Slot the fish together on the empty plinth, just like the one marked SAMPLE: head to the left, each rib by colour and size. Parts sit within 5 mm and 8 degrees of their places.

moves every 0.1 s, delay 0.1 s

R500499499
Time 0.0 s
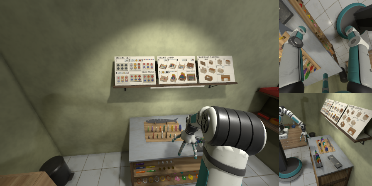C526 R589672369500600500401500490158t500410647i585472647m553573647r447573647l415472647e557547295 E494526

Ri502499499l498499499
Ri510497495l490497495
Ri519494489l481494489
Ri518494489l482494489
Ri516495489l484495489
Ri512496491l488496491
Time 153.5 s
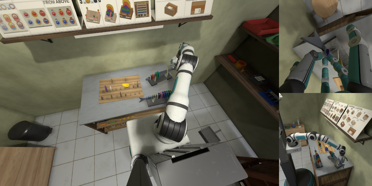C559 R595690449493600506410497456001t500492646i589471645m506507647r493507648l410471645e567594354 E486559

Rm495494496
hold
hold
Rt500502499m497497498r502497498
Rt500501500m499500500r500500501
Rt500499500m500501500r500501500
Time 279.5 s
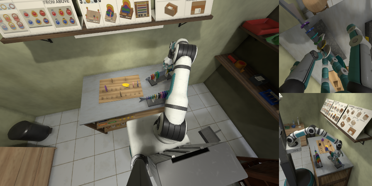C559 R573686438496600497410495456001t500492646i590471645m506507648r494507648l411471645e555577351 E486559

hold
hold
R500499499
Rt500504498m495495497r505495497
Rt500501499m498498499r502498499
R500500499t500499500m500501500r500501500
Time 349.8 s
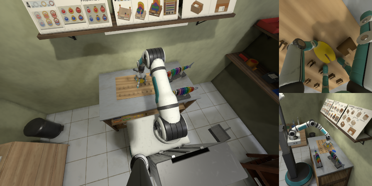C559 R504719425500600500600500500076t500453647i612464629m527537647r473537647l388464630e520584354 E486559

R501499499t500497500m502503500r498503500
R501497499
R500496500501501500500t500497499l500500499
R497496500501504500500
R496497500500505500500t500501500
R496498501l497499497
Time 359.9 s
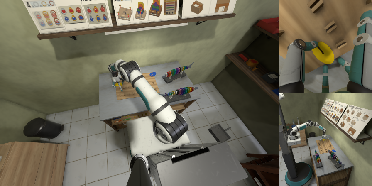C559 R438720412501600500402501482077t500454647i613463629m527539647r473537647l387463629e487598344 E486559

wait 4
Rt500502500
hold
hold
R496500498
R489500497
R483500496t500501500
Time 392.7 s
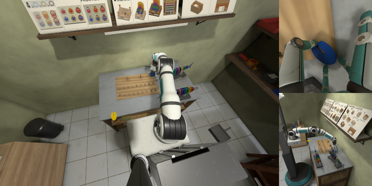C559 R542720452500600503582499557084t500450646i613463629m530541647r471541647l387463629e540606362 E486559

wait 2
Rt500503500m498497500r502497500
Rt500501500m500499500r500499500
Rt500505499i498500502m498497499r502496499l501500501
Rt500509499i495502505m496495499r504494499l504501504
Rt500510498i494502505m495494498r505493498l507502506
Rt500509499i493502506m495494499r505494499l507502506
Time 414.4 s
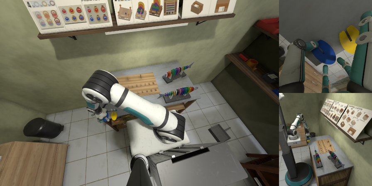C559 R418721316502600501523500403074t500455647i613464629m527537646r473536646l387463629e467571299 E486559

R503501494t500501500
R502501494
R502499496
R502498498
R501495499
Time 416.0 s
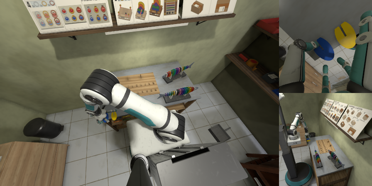C559 R419716311500599510522510403071t500457647i613464629m526536646r474535646l387463629e469565292 E486559

R504496484515500504500t500510500m494492500r506491500
R504497485515500503500t500511500m494491500r507491500
R504497486516500503500t500511500m494491500r507491500
R504498487516500504500t500511500m494491500r507490500
R503500487517501505500t500511500m493491500r507490500
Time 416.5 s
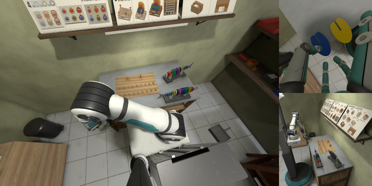C559 R421714304494592539521539411040t500474647i613464629m517524646r483523647l387463629e468564278 E486559

R503501488517501505500t500505500m494491500r503496500
R503502489517500504500t500504500m497496500r503496500
R503503490517500504500t500501500r501499500
R503505491518500505500t500505498i498500502m499499499r503496498l501501501
R503507492518500505500t500501500i500500501m499500500r501499500l499500500
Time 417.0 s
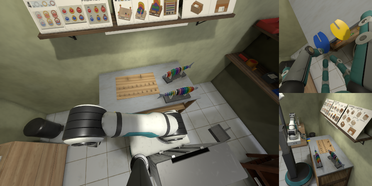C559 R422715299487574566516568428024t500481647i613464629m512517646r488516647l388463629e463573263 E486559

R502508493517500504500m499499500r501499500
R502508495517500504500
R502510496517500504500t500499500
R502511497517500504500i501499499
R502512498518500505500m500499500
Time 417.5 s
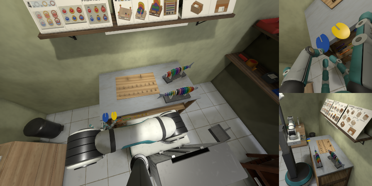C559 R422720297482547586510588454022t500481647i612464630m511516646r489516647l388464630e457591250 E486559

R502510499515500504500
R501505499508500502500i501500499
hold
hold
hold
hold
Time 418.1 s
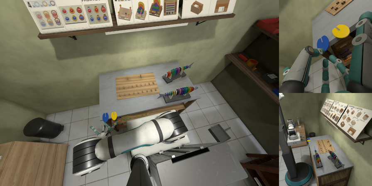C559 R422722297481534592506594467022t500481647i611464631m511515646r489516647l388464630e456602246 E486559

hold
hold
R501500502
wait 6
R499501506
R499503512
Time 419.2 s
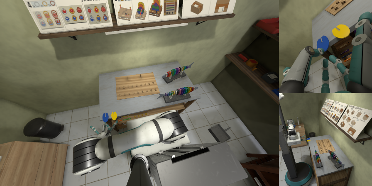C559 R422723297481534592506594467022t500481647i611464631m511515646r489516647l388464630e456602247 E486559

R499503514
R498501512
R498500510
R499500509
R499500506
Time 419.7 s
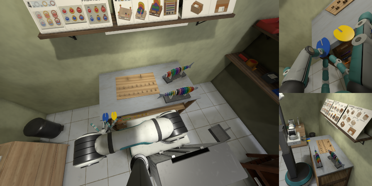C559 R421724304481534592506594467022t500481647i611464631m511515646r489516647l388464630e454603252 E486559

R500499504
hold
R501499501
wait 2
Rt500503500m498498500r502497500
Rt500505500m497497500r503496500
Rm497496500r503496500
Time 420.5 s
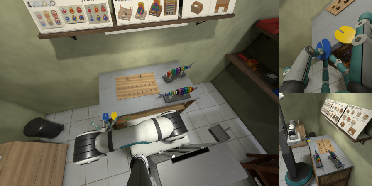C559 R421724305481534592506594467019t500482647i611464631m511515646r490515647l388464630e454603253 E486559

Rt500505500m497496500r503495500
Rt500505500m497496500r503495500
Rt500505500m497496500r503495500
Rt500505500m497496500r504495499
Rt500505500m497495500r505494502
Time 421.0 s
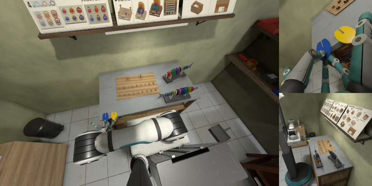C559 R421724305481534592506594467006t500490647i611464631m507509647r493508648l388464630e454603253 E486559

Rt500500499m495494501r503497501
Rt500502499m495494501r504496497
R501500501t500506496i500500499m496496495r506493493l501500500
Rt500509496i497501503m495495493r507492492l504501503
Ri494502505l507502506
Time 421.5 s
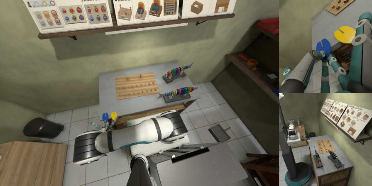C559 R421724305481534592507594467001t500491647i610464632m506506649r494506649l390464631e454603253 E486559

R500499501i494502505l506502505
Ri494502505l504501503
Ri494502504m494494495l503501502
R501500500
hold
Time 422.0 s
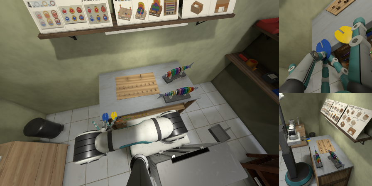C559 R421724305481534592506594467001t500493647i601467639m507508648r494507649l401468641e454603253 E486559

hold
hold
hold
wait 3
R501498500
R501497500
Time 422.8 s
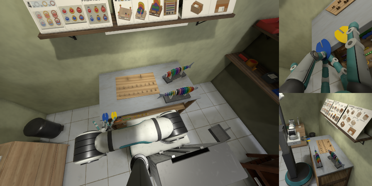C559 R421724305481534592506594467001t500493647i595469643m507508648r494507649l403468642e454603253 E486559

R501496501
R501494501
R501493501
R501492501
R500490502499500500500
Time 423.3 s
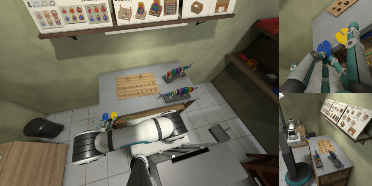C559 R421721305481534592507594467001t500493647i595469643m507508648r494507649l403468642e454600253 E486559

R500489503497500499500
R500487504495500499500
R499485506492500498500
R499482508488500497500
R499480510486500497500
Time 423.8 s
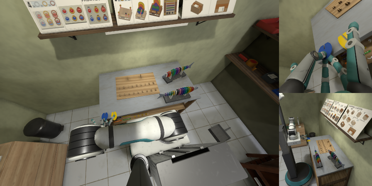C559 R420714308482546587510589455001t500492647i595469643m507507647r494507649l403469642e457586259 E486559

R498480512485500497500
R498481513485500497500
R498481514485500497500r505492495l497499498
R498483513487500497500
R499490508492500498500
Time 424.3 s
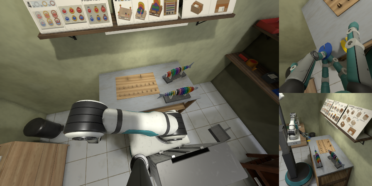C559 R419704314485569571515572433001t500492647i595469643m506507647r494506649l402468641e466566271 E486559

hold
hold
hold
hold
R505494512498503501500
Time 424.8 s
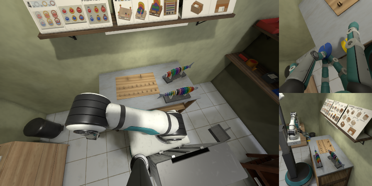C559 R418704315486571569515571431001t500492647i595469643m506507647r494506649l401468641e467565272 E486559

R509489524496506502500
R515486533495509502500
R521483539494510502500
R527482540493511503500
R532481539492512503500
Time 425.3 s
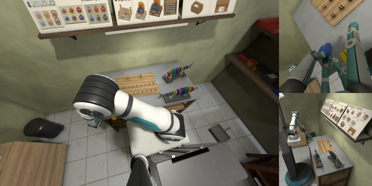C559 R428697332493577563500563423001t500492647i595469643m506507647r494506649l401468641e475556285 E486559

R535482537492511503500
R537483535493511503500
R540483532493512503500
R541483531493512503500
R542484530493512503500
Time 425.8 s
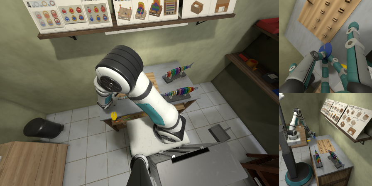C559 R448688351501586551479550416001t500492647i595469643m506507647r494506649l401468641e492544297 E486559

R543485528492512503500m493495495r505493495
R545485527492511503500
R545486526493511503500m495495496
R546486525493512503500
R546486525493512502500
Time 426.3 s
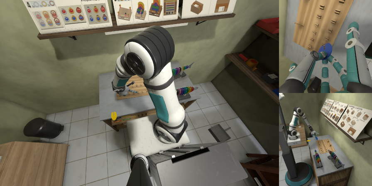C559 R473680366505593537457536417001t500492647i595469643m506508647r494506649l401468641e510537303 E486559

R547487524493511502500
R547487523492511503500
R548487523492511503500
R548488522493511502500
R548489521493512502500
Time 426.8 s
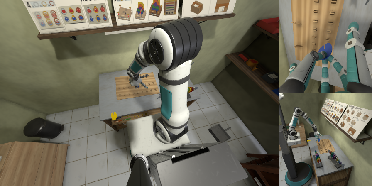C559 R498674379506597522438521424001t500492647i595469643m506508647r494506649l401468641e523535306 E486559

R548489521492512503500r506494496
R549489522492511503500
R550489521493511502500
R550490521493511502500
R549490520493512503500
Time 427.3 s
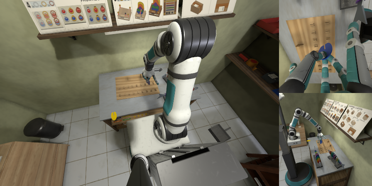C559 R525668391503600506422506438001t500492647i595469643m506508647r494507649l401468641e533537313 E486559

R549491520493512503500
R549491520493511502500
R550492521494508501500
R549492521496505501500
R549492520498503501500
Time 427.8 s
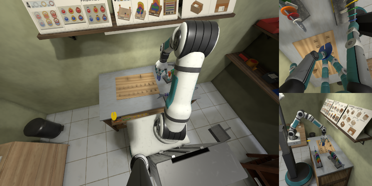C559 R552664402498600494412495452001t500492647i595469643m506508647r494507649l401468641e544543323 E486559

R549492520
R548493521
R548494522
R548495523
R547496524
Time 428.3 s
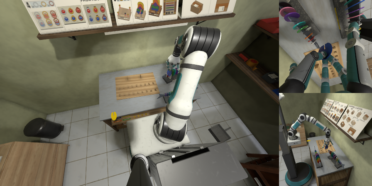C559 R578661415498600493412495453001t500492647i595469643m506508647r494507649l401468641e555552332 E486559

R545498526
R542499529
R536503533501500499500
R528506534
R513508530
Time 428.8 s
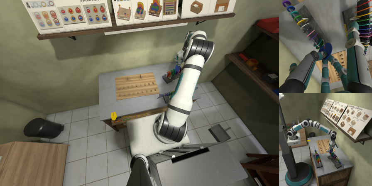C559 R600662432498600493412495453001t500492647i595469643m506508647r494507649l401468641e565572345 E486559

R502508523
R497506512
R498504503
R499502499
hold
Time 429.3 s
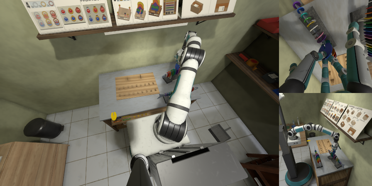C559 R600666439498600493412495453001t500492647i595469643m506508647r494507649l401468641e566581349 E486559

R499500499
hold
hold
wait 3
R499498497
hold
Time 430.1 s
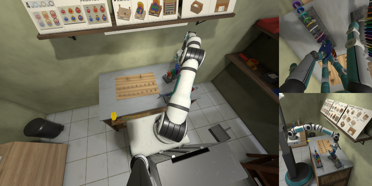C559 R600666438498600494412496453001t500492647i595469643m506508647r494507649l401468641e566580349 E486559

hold
R499499498
hold
hold
Rt499507496r506495496
hold
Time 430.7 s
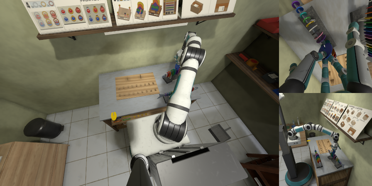C559 R600666438498600494412496453001t500492647i595469643m506508647r494507649l401468641e566580349 E486559

hold
R500500500500499500500
R500502501501499500500
R500510500501499500500
R500517499
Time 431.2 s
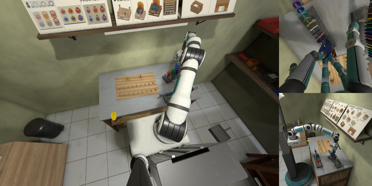C559 R600667439498600494412496452001t500493647i595469643m506508647r494507649l401468641e566581349 E486559

R500518499
R500515499
R499510499
R499507498
R499506498
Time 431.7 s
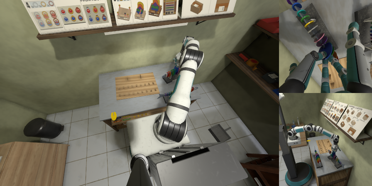C559 R600676439498600494412496452001t500493647i595469643m506508647r494507649l401468641e567584351 E486559

R500506499
R500504499
R499502499t499506496m495494496r507492495
hold
hold
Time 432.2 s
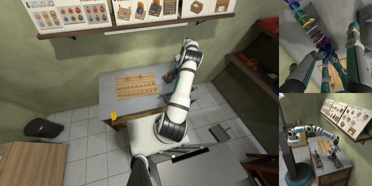C559 R600679439498600494412496452001t500493646i595469643m506508647r494507649l401468641e567585351 E486559

hold
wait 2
R500504499499501500500
R499509499497502500500
R499509499
hold
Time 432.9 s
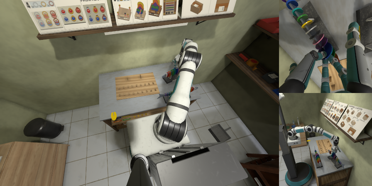C559 R600681439498600492412494454001t500492646i595469643m507507647r494506649l401468641e567589353 E486559

R500500499
hold
hold
hold
Rt499503498i503499498m497497498r504496497l499500500
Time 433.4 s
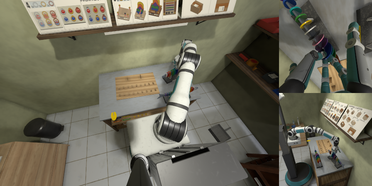C559 R600682439498600492412495454001t500492646i595469643m507507647r494506649l401468641e567590353 E486559

R499500498t500499500i501500500m500499500r500499500
Rm500501500r499501499
Rm500501500
R500498499t500500499m500501500r499501499l501500501
R500497499t500499499m501501499r499502499l500500501
R499494499t500495500i504499497m502504499r497505499l497499498
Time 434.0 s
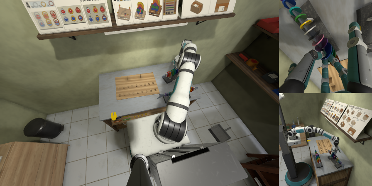C559 R600682439498600492412495454005t500490646i595469643m508509648r493508648l401468640e567590353 E486559

R499489499t500495500i510497493m501503499r498504499l493498494
R499483499i513496491l495498496
R500479497t500499500i512496490l491497492
R499481490i508497493r501500499l491497492
R499486484i506497494l492497493
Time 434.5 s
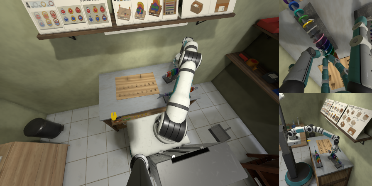C559 R600675438498600492412495453013t500485646i607466635m509512647r491512647l397467637e567584350 E486559

R499492488i506498494l495498495
Ri504499496l496499497
hold
R500499499l496499496
Rl496499497
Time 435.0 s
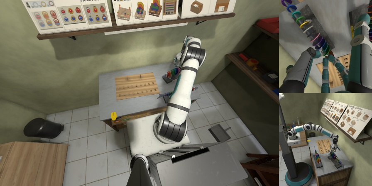C559 R600673435498600492412495453012t500486646i609465633m509512647r492511646l392465634e566580349 E486559

Rl496499496
Rl496499496
Rl497499497
Rl498499498
hold
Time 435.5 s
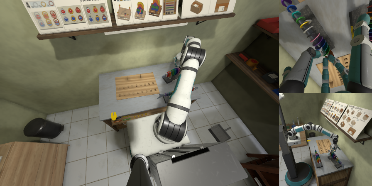C559 R600672435498600492412495454012t500486646i609465633m509512647r492511646l388464630e566580349 E486559

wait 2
R491495490t500496500m502503500r497504500
R480491482m502504500
R468490476t500496500m502503500
R460492473
R455495472
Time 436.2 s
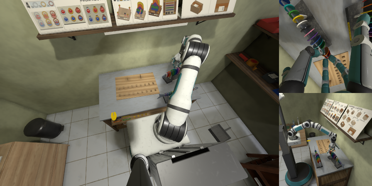C559 R590670427498600492412495454020t500481646i609465633m511515646r489515646l388464630e560565342 E486559

R452497473
R451499475
R451501476
R451502475
R451503475
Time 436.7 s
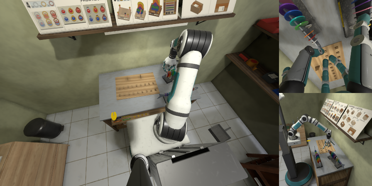C559 R563670413499600492412495453021t500481646i609465633m511515647r489515646l388464629e548551333 E486559

R451503476
R452504477
R452505476
R452506475
R453506475504496499500
